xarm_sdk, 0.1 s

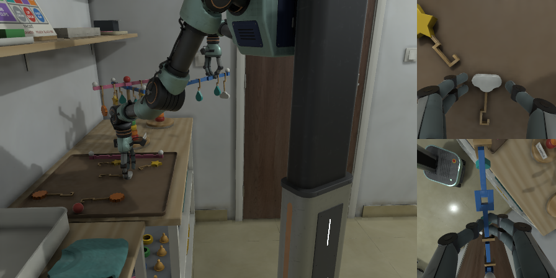R 660 -121 1167, 0 1 -100, 93 36 0, 2, tips 0 -10 145, 12 8 147, -12 9 146. L 504 381 853, 1 -1 -100, -87 50 -2, 65, tips 0 42 145, 12 -40 146, -12 -40 147. Base. Camera -687 703 1390, 82 -48 -33, -51 -86 -2
right.set_servo_cartesian([660.4, -120.8, 1167.5, -179.9, -0.5, 111.2])
right.set_gripper_position(12)
right.move_thumb(0.0, -10.3, 145.1)
right.move_index(11.5, 8.4, 146.6)
right.move_middle(-11.5, 8.6, 146.2)
left.set_servo_cartesian([503.9, 381.5, 853.0, -179.0, -0.1, -120.1])
left.set_gripper_position(440)
left.move_thumb(0.0, 42.0, 145.3)
left.move_index(11.5, -40.5, 146.4)
left.move_middle(-11.5, -40.4, 146.9)
base.move(0.0, 0.0, 0.0)

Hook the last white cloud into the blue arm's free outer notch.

right.set_servo_cartesian([660.0, -120.8, 1168.0, -179.9, -0.5, 111.2])
right.set_gripper_position(0)
right.move_thumb(0.0, 12.8, 133.0)
right.move_index(11.5, -13.5, 134.7)
right.move_middle(-11.5, -11.2, 135.4)
left.set_servo_cartesian([504.2, 381.4, 842.4, -178.6, 0.0, -120.0])
left.set_gripper_position(444)
left.move_thumb(0.0, 42.2, 145.3)
left.move_index(11.5, -41.4, 146.4)
left.move_middle(-11.5, -40.7, 146.9)
